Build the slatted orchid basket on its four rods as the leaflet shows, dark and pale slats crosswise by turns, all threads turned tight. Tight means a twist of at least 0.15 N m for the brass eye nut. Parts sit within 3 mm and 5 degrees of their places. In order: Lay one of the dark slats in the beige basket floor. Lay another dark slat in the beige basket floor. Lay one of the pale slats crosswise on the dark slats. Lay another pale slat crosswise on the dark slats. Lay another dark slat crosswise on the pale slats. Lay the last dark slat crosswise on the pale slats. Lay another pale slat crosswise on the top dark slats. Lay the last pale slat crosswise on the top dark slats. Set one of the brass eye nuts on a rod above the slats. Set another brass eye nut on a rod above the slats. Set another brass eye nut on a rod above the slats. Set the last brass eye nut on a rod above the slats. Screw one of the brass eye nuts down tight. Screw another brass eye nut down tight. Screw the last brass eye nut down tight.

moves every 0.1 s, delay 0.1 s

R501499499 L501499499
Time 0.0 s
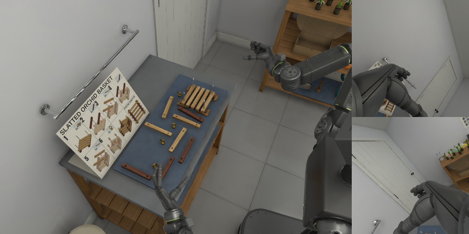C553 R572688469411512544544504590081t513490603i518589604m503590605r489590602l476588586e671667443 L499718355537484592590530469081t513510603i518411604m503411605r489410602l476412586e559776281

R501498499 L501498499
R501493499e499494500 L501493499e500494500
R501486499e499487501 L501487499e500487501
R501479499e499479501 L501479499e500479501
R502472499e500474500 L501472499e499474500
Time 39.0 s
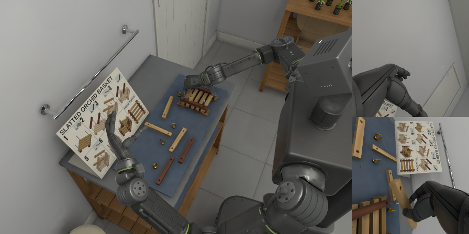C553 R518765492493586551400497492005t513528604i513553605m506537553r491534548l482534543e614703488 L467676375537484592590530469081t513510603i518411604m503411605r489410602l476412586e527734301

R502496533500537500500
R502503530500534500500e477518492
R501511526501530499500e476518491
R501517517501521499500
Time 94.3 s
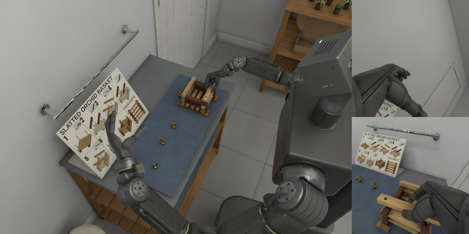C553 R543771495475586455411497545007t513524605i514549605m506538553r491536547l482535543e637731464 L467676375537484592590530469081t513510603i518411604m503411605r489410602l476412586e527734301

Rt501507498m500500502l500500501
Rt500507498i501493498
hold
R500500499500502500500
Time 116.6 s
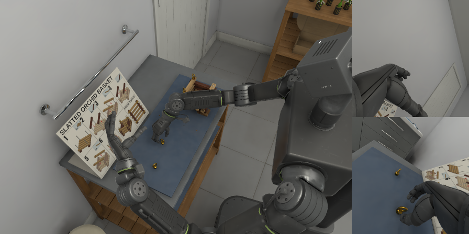C553 R485790434501600500422501438032t513517605i520562605m505561605r492534556l482532550e575735453 L467676375537484592590530469081t513510603i518411604m503411605r489410602l476412586e527734301

R502525500t500505500i500496501m500495500
R502516499t500505500i500495500m500495500
Rt500505500i500493500m500495500
Rt500505500i500493500m500495500
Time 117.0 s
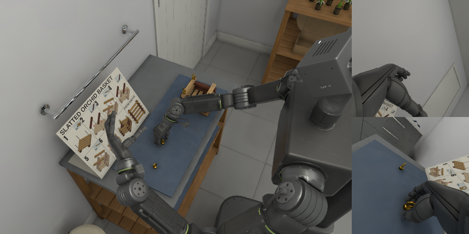C553 R485797435500600500422500438019t513523605i520555606m505554605r492534556l482532550e575737450 L467676375537484592590530469081t513510603i518411604m503411605r489410602l476412586e527734301

Rt500506500i500494500m500495500
Rt500506500i500493500m500495500
Rt500508499i500493499m500494499
Rt500505499i500493500m500494500
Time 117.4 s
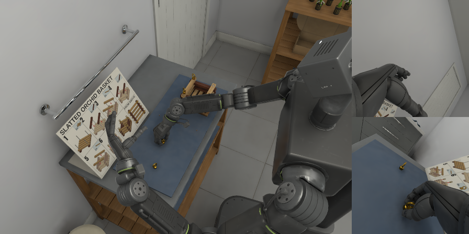C553 R486797435500600500422500438012t512525606i520549606m505550606r492534556l482532550e575737450 L467676375537484592590530469081t513510603i518411604m503411605r489410602l476412586e527734301

R500499500t500508498i500497499m500499499
R501490500t501513496i499496498m500498498r500500498l500501499
R503478502500502500500t502518495i498495497m500496497l501500498
R512465512500506500500t502517495i498494496m500494497r500500497
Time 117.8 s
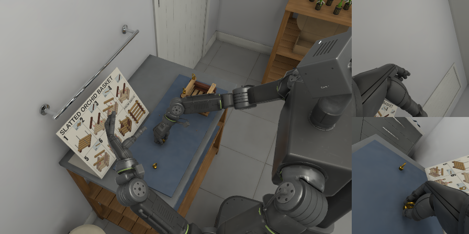C553 R485796435500600500422500438009t512527605i520547607m505549605r492534555l482533550e575737450 L467676375537484592590530469081t513510603i518411604m503411605r489410602l476412586e527734301

R524460525499512500500t502515496i498493497m500493497l501500498
R537464540499518500500t502514496i498492497r500500498l501500498
R546471551499522500500r500500498
R551477557500524500500r500500498l500500498e559495529
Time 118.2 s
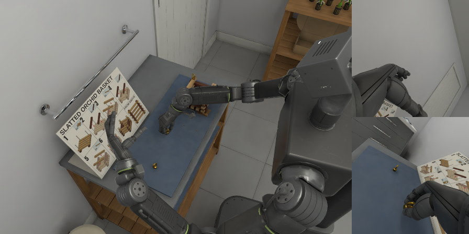C553 R495783446500600500412500453009t512528605i520548606m506550606r492534552l483533547e589736461 L467676375537484592590530469081t513510603i518411604m503411605r489410602l476412586e527734301

R552479559500525500500
R553480559500526500500t502514495r500500498l500500498
R553480559500526499500
R553480559500526499500r500500498l500501498
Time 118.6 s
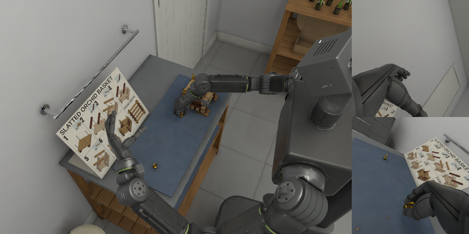C553 R510777463499600500403499477009t513528605i520548606m506550606r492533550l482533545e605734468 L467676375537484592590530469081t513510603i518411604m503411605r489410602l476412586e527734301

R553480559500526499500
R553480559500526500500
R553480559500527500500r500501499l500501499e547476508
R552480558501527500500e544478503
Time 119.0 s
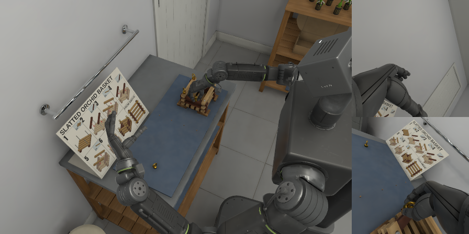C553 R528771482499600499400499506009t513528605i520548606m506550605r492533549l482534544e623726474 L467676375537484592590530469081t513510603i518411604m503411605r489410602l476412586e527734301

R552481558501526499500e539483499
R548488553501524499500e532488496
R542498547500521499500r499501499l500501500
R529509532500515499500
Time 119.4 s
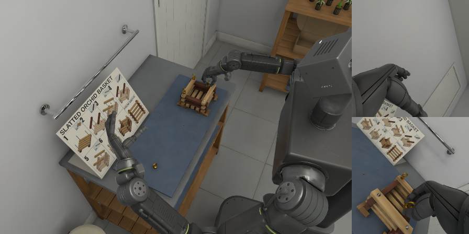C553 R544766501499600500406499534009t513528605i520548606m506550605r492534548l482535543e637720474 L467676375537484592590530469081t513510603i518411604m503411605r489410602l476412586e527734301

R517516518
R507514507
R503509501
hold
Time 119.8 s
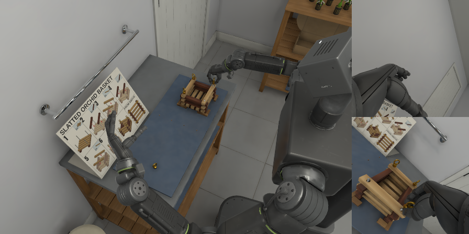C553 R549771507500600499410500543009t513528605i520548606m506550605r491535547l482535543e641720472 L467676376537484592590530469081t513510603i518411604m503411605r489410602l476412586e527734301

R501500499501500500500
hold
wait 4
R501499498
hold
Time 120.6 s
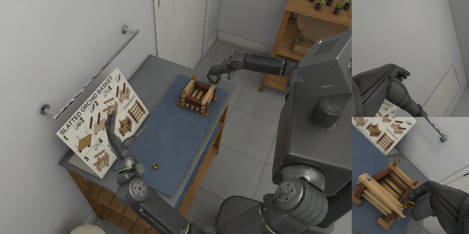C553 R549771507500600500410500543009t513528605i520548606m506550605r491535547l482535543e641721472 L467676376537484592590530469081t513510603i518411604m503411605r489410602l476412586e527734301

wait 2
R500500498
R500502497501500501500
R500502497t502513496m499492496r500501500
R500502498
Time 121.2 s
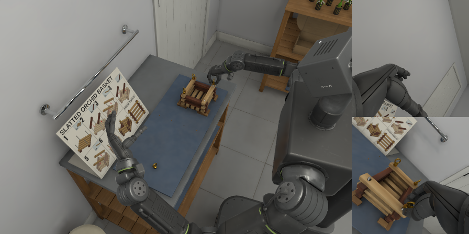C553 R549772507499600501410499543009t513528605i520548606m506550605r491535547l482535543e641721471 L467676376537484592590530469081t513510603i518411604m503411605r489410602l476412586e527734301

R501503499
R501504499
R501505499
R500505499
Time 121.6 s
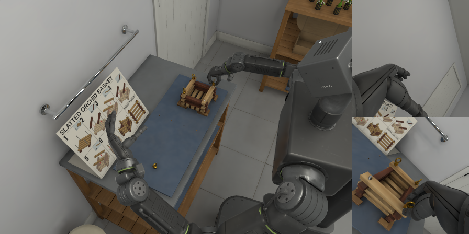C553 R549773507499600501410499543008t513528605i520548606m505549605r491536547l482536543e641722471 L467676375537484592590530469081t513510603i518411604m503411605r489410602l476412586e527734301

hold
R501502499t500513496m500493497
hold
hold
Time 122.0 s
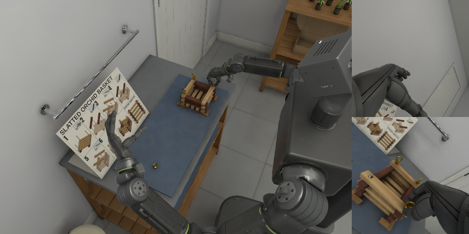C553 R549774507499600501410499543008t513528605i520548606m505549605r491536547l482536543e640722471 L467676376537484592590530469081t513510603i518411604m503411605r489410602l476412586e527734301

R501497499
R500495499499500500500
R500494500
R500493500499500501500
R501495500499500501500
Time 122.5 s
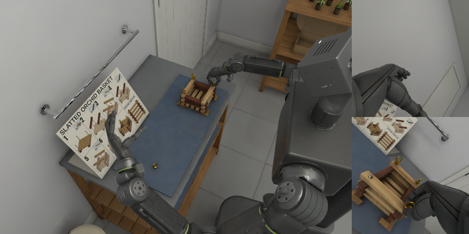C553 R549774507499600500410499543008t513528605i520548606m505549605r491536547l482536543e640722471 L467676376537484592590530469081t513510603i518411604m503411605r489410602l476412586e527734301

R501498499
R501501499
R501503498
R501505499
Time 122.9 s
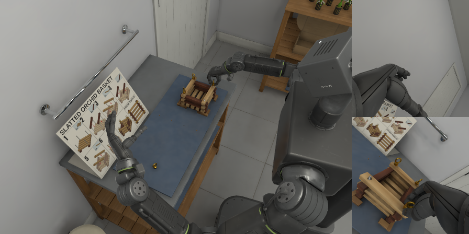C553 R549773507498600499410499543008t513528605i520548606m505549605r491536547l482536543e640722471 L467676375537484592590530469081t513510603i518411604m503411605r489410602l476412586e527734301

R501505499
hold
R501502499
hold
hold
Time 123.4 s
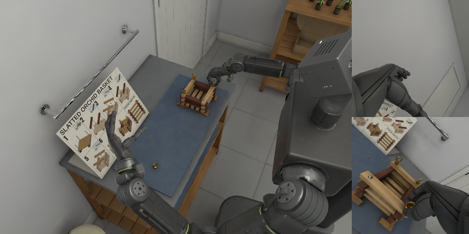C553 R549775507498600499410499543008t513527605i520548606m505549605r491536547l482536543e640722471 L467676375537484592590530469081t513510603i518411604m503411605r489410602l476412586e527734301

R501503499t500510497i499494498m500495498
Rt500504499i500498499m500498499
Rt500499500i500501500m500501500
R501500499t500499500i500502500m500502500
R501489499t500498500i499502500m500502500
R499476497t500498500i500503500m500502500
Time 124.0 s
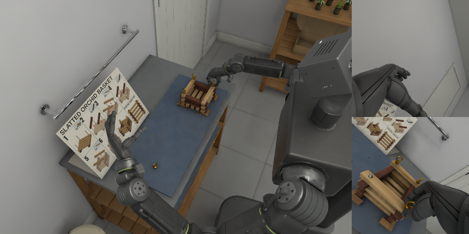C553 R549775507498600499410499543012t512525605i520549606m505550605r491536547l482536543e640723471 L467676375537484592590530469081t513510603i518411604m503411605r489410602l476412586e527734301

R493462487500497500500t500495500i500507500m500505500r500499501l500499501
R484458474500494500500t500491499i500511499m500511500r500499504l500500502
R473471457500490500500t500491499i500512499m500511500r500499503l500499503
R463490444500488500500i500508500r500499506l501498505
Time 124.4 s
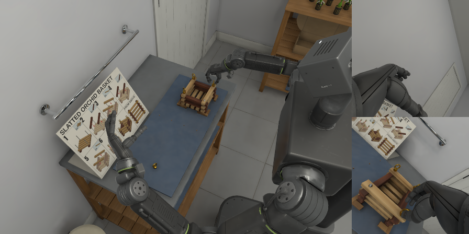C553 R547766504498600499409499541022t512521605i520556606m505556605r491535549l481535544e640720473 L467676376537484592590530469081t513510603i518411604m503411605r489410602l476412586e527734301

R458506437500486500500t500497500
R455513433500485500500l500499502
R455515432500484500500r500500502l500500501
R455515431500484500500l500500501
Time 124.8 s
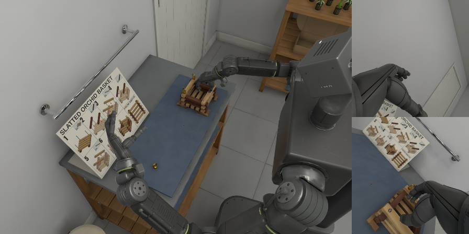C553 R534765485499600500404499527036t512514604i520564605m505563605r491534554l482533549e632723474 L467676376537484592590530469081t513510603i518411604m503411605r489410602l476412586e527734301

R455515431500484501500
R454515431500484501500
R454515431500484501500
R454515431500484500500
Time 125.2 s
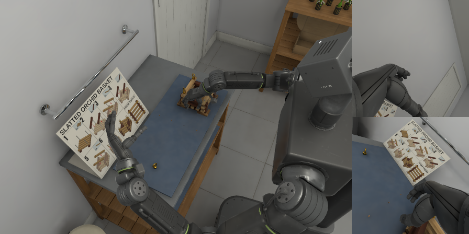C553 R519770463500600500401500510037t512514605i520564606m505563605r491534555l482533549e617733469 L467676375537484592590530469081t513510603i518411604m503411605r489410602l476412586e527734301

R454515431500484500500
R455515431500484500500
R455515431500484501500
R455516430500484501500
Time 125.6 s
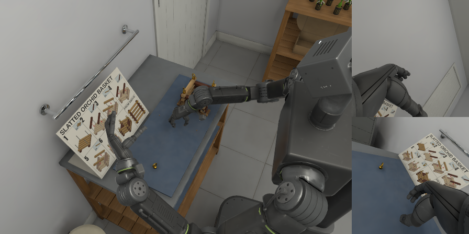C553 R502776438501600500401501490037t512514605i520564606m505563605r491534555l482533549e595741457 L467676375537484592590530469081t513510603i518411604m503411605r489410602l476412586e527734301

R454515431500484501500
R455515431500484501500
R458514436500485501500
R463513442500487501500
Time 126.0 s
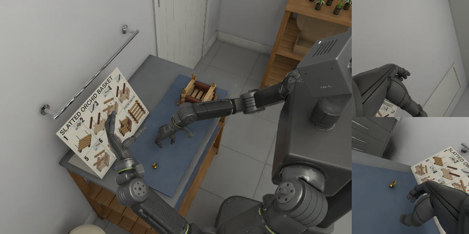C553 R489781418501600500403501474037t512514605i520564606m505563605r491534555l482533549e582742447 L467676375537484592590530469081t513510603i518411604m503411605r489410602l476412586e527734301

R473514458500491501500
R484515474500494501500
R494512488
hold
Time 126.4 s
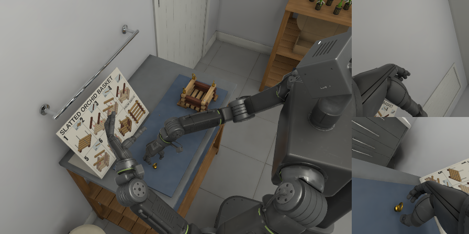C553 R478787402501600500407501462037t512514605i520564606m505563605r491534555l482533549e569740436 L467676375537484592590530469081t513510603i518411604m503411605r489410602l476412586e527734301

R500502498
R501501500500500500500
hold
hold
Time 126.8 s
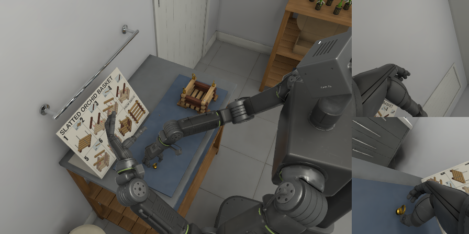C553 R477788402500600500408500462037t512514605i520564606m505563605r491534555l482533549e569740435 L467676375537484592590530469081t513510603i518411604m503411605r489410602l476412586e527734301

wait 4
R502500501
hold
hold
hold
R501510501t500503500i500497500m500498500
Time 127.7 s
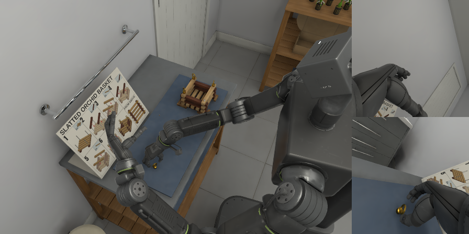C553 R478788402500600500408500462037t512514605i520564606m505563605r491534555l482533549e569740435 L467676375537484592590530469081t513510603i518411604m503411605r489410602l476412586e527734301

R501521502t500506500i500494500m500496500
R501527501m500496500
R501524501t500505500i500494500m500496500
R501515500500500501500t500505500i500494500m500496500
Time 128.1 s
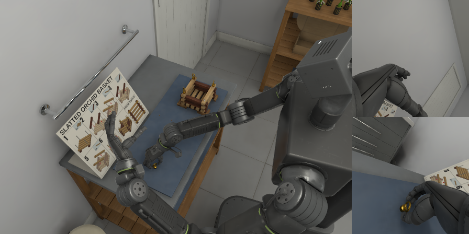C553 R478795402501600500408501462027t512519605i520558606m505560605r491534555l482533549e569740434 L467676375537484592590530469081t513510603i518411604m503411605r489410602l476412586e527734301

R501507500t500505500i500494500m500496500
Rt500505500i500494500m500496500
Rt500505500i500494500m500496501
Rt500506499i500494499m500496500
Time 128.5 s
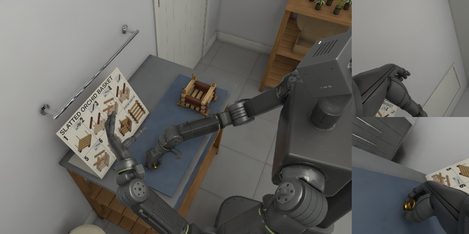C553 R478797402500600500408500462017t512523605i520551606m505555605r491534555l482533549e569741433 L467676375537484592590530469081t513510603i518411604m503411605r489410602l476412586e527734301

Rt500507499i500493499m500495500
Ri500496500m500494500
R501499500t500503499i500499500
R502490501m500495500
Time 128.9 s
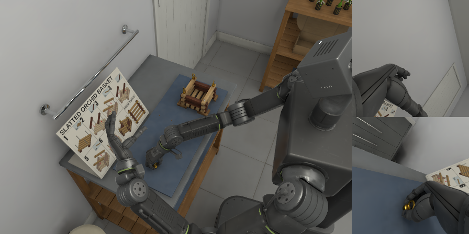C553 R478797402500600500408500462011t512524605i520547606m505549606r491534555l482533549e569741433 L467676375537484592590530469081t513510603i518411604m503411605r489410602l476412586e527734301

R504480505t501504499i500497499m500499499
R514474519t501509498i499494498m500497498
R527475535t501513497i498492498m500496497r500500497l501500498
R538478549t501515496i498492497m500494497
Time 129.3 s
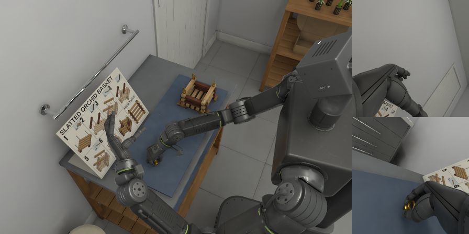C553 R480792405500600500407500462010t512525605i521546606m505548605r491534555l482533549e571741436 L466676375537484592590530469081t513510603i518411604m503411605r489410602l476412586e527734301

R543480557
R546481561r500500498l501500498
R547482562t502514496r500500498
R547482562r500500498l500500498
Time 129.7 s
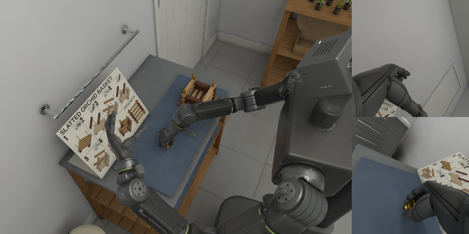C553 R493785424499600500407499462008t512526605i521546605m505548605r492534552l483533547e585741451 L467676375537484592590530469081t513510603i518411604m503411605r489410602l476412586e527734301

R547481562
R547481563r500500498l500500498
R547481563
R547482562
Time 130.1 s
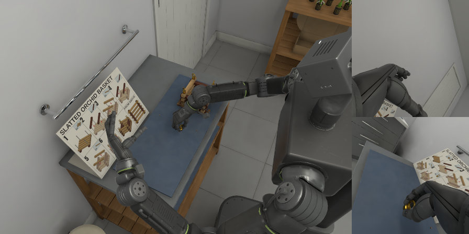C553 R511778447499600500407499462008t512526605i521546605m505548605r492534550l482533544e605733469 L467676375537484592590530469081t513510603i518411604m503411605r489410602l476412586e527734301

R547481562t503514496r500501498l500501499
R547481562e543458528
R547481561e540456525
R543482558500500499500
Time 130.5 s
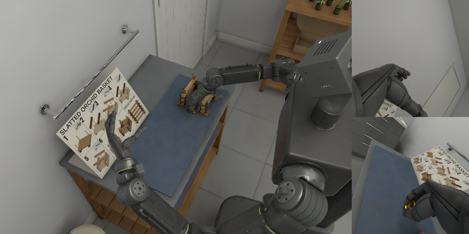C553 R524773465499600500408499462008t512526605i521546605m505548605r492534548l482534544e617723478 L467676375537484592590530469081t513510603i518411604m503411605r489410602l476412586e527734301

R538485551
R527493537
R517502522
R508505510
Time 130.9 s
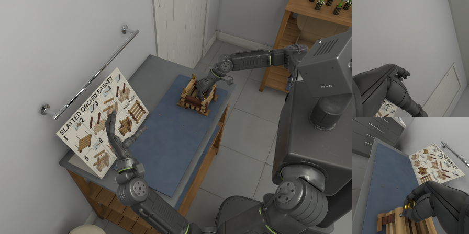C553 R536770482500600500408500462008t512526605i521546606m505548605r492534548l482534543e628709484 L467676376537484592590530469081t513510603i518411604m503411605r489410602l476412586e527734301

R504504504
hold
hold
hold
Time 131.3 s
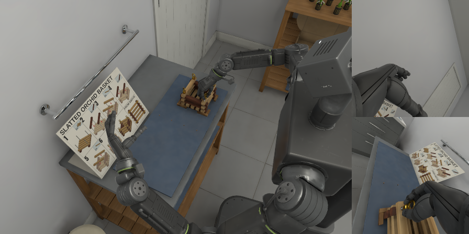C553 R537771483500600500408500462008t512526605i521546606m505548605r492534548l482534543e628709484 L467676375537484592590530469081t513510603i518411604m503411605r489410602l476412586e527734301

hold
hold
R500499498
R500499497
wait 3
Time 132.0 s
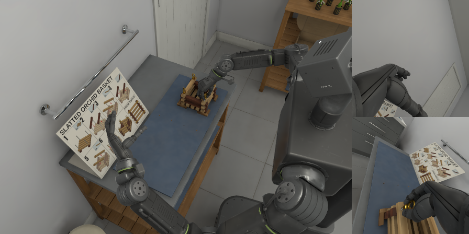C553 R537771482500600500407500462008t512526605i521546606m505548605r492534548l482534543e628709484 L467676375537484592590530469081t513510603i518411604m503411605r489410602l476412586e527734301

R501499498499500500500
R500500498498500500500
R500501498497500501500
R500501498
R500501498
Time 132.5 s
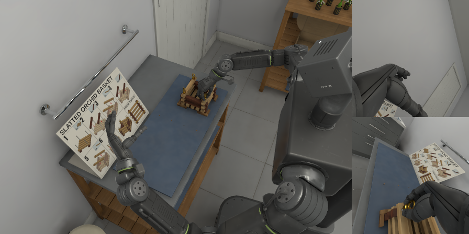C553 R536772482500600497408499462008t512526605i521546606m505548605r492534548l482534543e628710483 L467676375537484592590530469081t513510603i518411604m503411605r489410602l476412586e527734301

R501502498499500500500
R501503498
R501504499
R501504499
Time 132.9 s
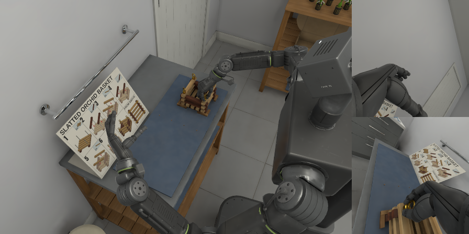C553 R536773482500600496408498462008t512526605i521546605m505548605r492534548l482534543e628711483 L467676375537484592590530469081t513510603i518411604m503411605r489410602l476412586e527734301

R501504499
R501504499
hold
hold
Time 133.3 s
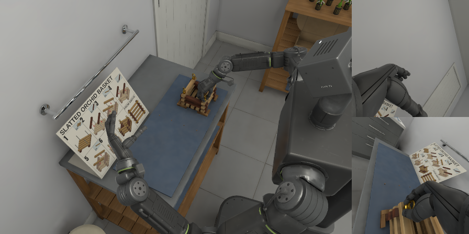C553 R536774482500600496408498462008t512526605i521546605m505548605r492534548l482534543e628712482 L467676376537484592590530469081t513510603i518411604m503411605r489410602l476412586e527734301

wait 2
R501500498t501508498i499497499m500497499
Rt500499500i500499500m500499500
Ri500501500m500501500
R501498499t500498500i500502500m500502500
R501492499t500498500i500503500m500502500
R501483499t500498500i500503500m500503500
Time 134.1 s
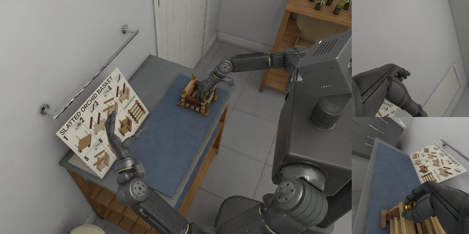C553 R536774482500600496408498462013t512523605i521547606m505550605r492534548l482534543e628712482 L467676375537484592590530469081t513510603i518411604m503411605r489410602l476412586e527734301

R501474499t501493500i500511500m500509500r500500502l500499502
R500469499i500512500m500510500r500499505l500499504
R500472499t500495499i499512499
R500477499t500499500i499505500
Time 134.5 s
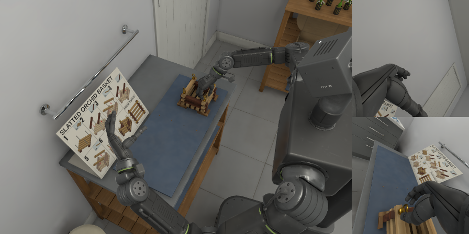C553 R536766482500600497407498462028t513517605i521558606m505559605r492534551l482533546e629707484 L467676375537484592590530469081t513510603i518411604m503411605r489410602l476412586e527734301

R501486499t500501500r500500502l500500501
Rr500500502l500500501
Ri500499500l500500501
Rr500500502l501500501
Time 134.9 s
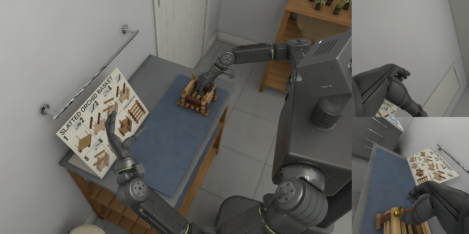C553 R536762482500600496408498462030t513518605i520561606m505561605r492533555l482533548e629704485 L467676376537484592590530469081t513510603i518411604m503411605r489410602l476412586e527734301

Rl501500501
Rl500500501
Rt500499500i500501500l500500501
Rt500494501i499508502m499492495
Rt500483501i497518501m499479480
Rt500476499i495523499m500478468
Rt500478497i494520496m501486468
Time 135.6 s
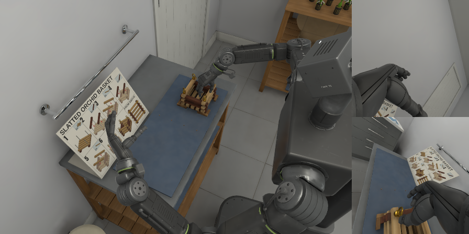C553 R536762482500600496408498462043t513503606i517577607m504541587r492533556l482533550e629704485 L467676375537484592590530469081t513510603i518411604m503411605r489410602l476412586e527734301

Rm501495479
hold
Ri499502500m500499495
Rm500500496
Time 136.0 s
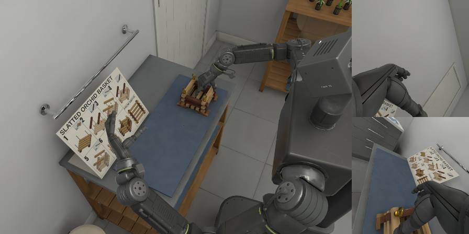C553 R536762482500600496408498462060t513490603i513589603m505536566r492533556l482533550e629704485 L467676375537484592590530469081t513510603i518411604m503411605r489410602l476412586e527734301

Rt500501501i500498501
R502498500501497501500t500511502i500487502
R503498502501491502500t500517501i500484501
R505498505503483504500i500486501
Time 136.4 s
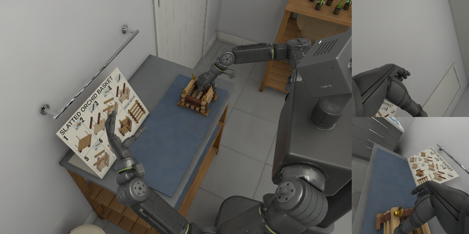C553 R537762482499600497409498459046t513499605i513578605m505537563r492533556l482533550e629704485 L467676375537484592590530469081t513510603i518411604m503411605r489410602l476412586e527734301

R506498508504475506500t500510500i500489500
R507498510505469506500t500510500i500488500
R508498511506466507500t500513500i500489500
R508498511506465506500t500512500i500488500
